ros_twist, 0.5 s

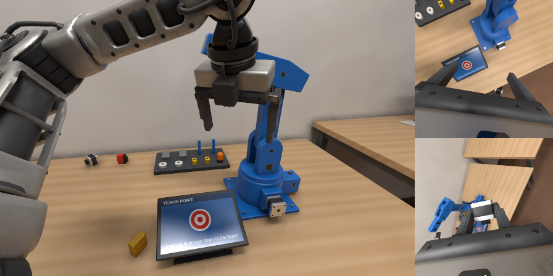R 447 -216 518, 61 33 -72, -14 -85 -51, 42. L 410 191 311, 31 3 -95, 13 -99 1, 110. Base. Head 35 25. Camera 116 53 442, 74 52 -42, 57 -82 0

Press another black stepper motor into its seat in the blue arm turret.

right_twist: {linear: {x: 0.013, y: 0.042, z: -0.115}, angular: {x: -0.09, y: 0.09, z: 0.25}}
right_gripper: {position: 0.030}
left_twist: {linear: {x: 0.000, y: 0.000, z: 0.000}, angular: {x: 0.00, y: 0.00, z: 0.00}}
left_gripper: {position: 0.110}
cmd_vel: {linear: {x: 0.000, y: 0.000}, angular: {z: 0.000}}
head: {pan: 0.00, tilt: 0.00}
